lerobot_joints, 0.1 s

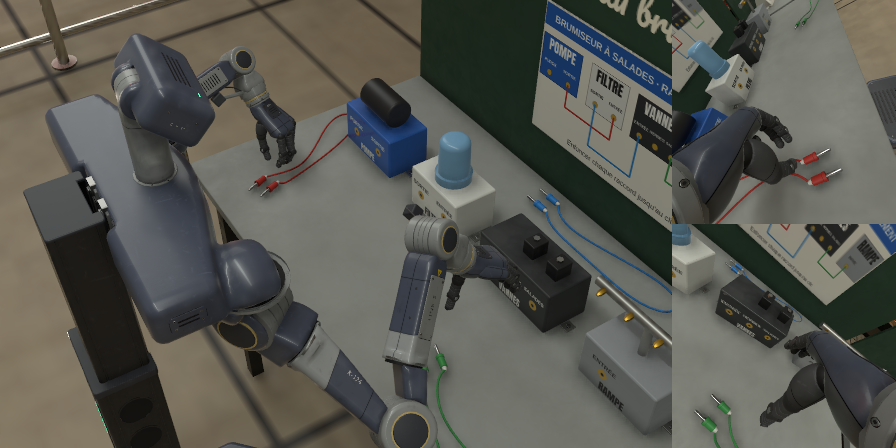R joints 49 56 -58 111 38 -98 33, 502 -218 201, 0 0 -100, 100 0 0, 96, tips 15 -12 123, 21 106 124, 4 106 125, -13 107 122, -28 104 102. L joints 82 65 -74 65 99 -95 -80, 404 453 87, -10 -5 -99, -44 90 0, 24, tips 15 -27 124, 24 -66 125, 6 -66 125, -10 -40 66, -21 -39 60. Torso joints 615. Base. Camera -178 -1061 1393, 32 65 -69, 88 -48 -5
{"right_j1.pos": 48.9, "right_j2.pos": 55.9, "right_j3.pos": -58.0, "right_j4.pos": 111.0, "right_j5.pos": 38.3, "right_j6.pos": -97.8, "right_j7.pos": 32.7, "right_grip.pos": 100, "right_thumb_x.pos": 14.9, "right_thumb_y.pos": -12.0, "right_thumb_z.pos": 123.1, "right_index_x.pos": 21.1, "right_index_y.pos": 105.6, "right_index_z.pos": 124.2, "right_middle_x.pos": 3.9, "right_middle_y.pos": 106.3, "right_middle_z.pos": 125.3, "right_ring_x.pos": -12.6, "right_ring_y.pos": 106.7, "right_ring_z.pos": 121.6, "right_little_x.pos": -28.2, "right_little_y.pos": 104.3, "right_little_z.pos": 102.2, "left_j1.pos": 81.6, "left_j2.pos": 65.4, "left_j3.pos": -73.7, "left_j4.pos": 64.8, "left_j5.pos": 98.6, "left_j6.pos": -94.5, "left_j7.pos": -80.1, "left_grip.pos": 25, "left_thumb_x.pos": 15.1, "left_thumb_y.pos": -27.2, "left_thumb_z.pos": 124.5, "left_index_x.pos": 23.7, "left_index_y.pos": -66.0, "left_index_z.pos": 125.3, "left_middle_x.pos": 5.8, "left_middle_y.pos": -65.7, "left_middle_z.pos": 125.4, "left_ring_x.pos": -9.6, "left_ring_y.pos": -40.5, "left_ring_z.pos": 66.3, "left_little_x.pos": -21.4, "left_little_y.pos": -39.2, "left_little_z.pos": 59.5, "t1.pos": 615.1, "forward.pos": 0.0, "left.pos": 0.0, "turn_left.pos": 0.0}

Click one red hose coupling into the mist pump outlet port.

{"right_j1.pos": 48.9, "right_j2.pos": 55.9, "right_j3.pos": -58.0, "right_j4.pos": 110.9, "right_j5.pos": 38.3, "right_j6.pos": -97.8, "right_j7.pos": 32.7, "right_grip.pos": 100, "right_thumb_x.pos": 14.9, "right_thumb_y.pos": -12.0, "right_thumb_z.pos": 123.1, "right_index_x.pos": 21.1, "right_index_y.pos": 105.6, "right_index_z.pos": 124.3, "right_middle_x.pos": 3.9, "right_middle_y.pos": 106.3, "right_middle_z.pos": 125.3, "right_ring_x.pos": -12.6, "right_ring_y.pos": 106.7, "right_ring_z.pos": 121.6, "right_little_x.pos": -28.2, "right_little_y.pos": 104.3, "right_little_z.pos": 102.2, "left_j1.pos": 81.3, "left_j2.pos": 62.8, "left_j3.pos": -74.8, "left_j4.pos": 63.0, "left_j5.pos": 96.6, "left_j6.pos": -93.5, "left_j7.pos": -83.9, "left_grip.pos": 24, "left_thumb_x.pos": 15.0, "left_thumb_y.pos": -27.1, "left_thumb_z.pos": 124.5, "left_index_x.pos": 23.9, "left_index_y.pos": -65.5, "left_index_z.pos": 125.5, "left_middle_x.pos": 5.8, "left_middle_y.pos": -65.9, "left_middle_z.pos": 125.4, "left_ring_x.pos": -9.6, "left_ring_y.pos": -40.6, "left_ring_z.pos": 66.4, "left_little_x.pos": -21.3, "left_little_y.pos": -39.3, "left_little_z.pos": 59.5, "t1.pos": 615.1, "forward.pos": 0.1, "left.pos": -0.1, "turn_left.pos": 0.0}
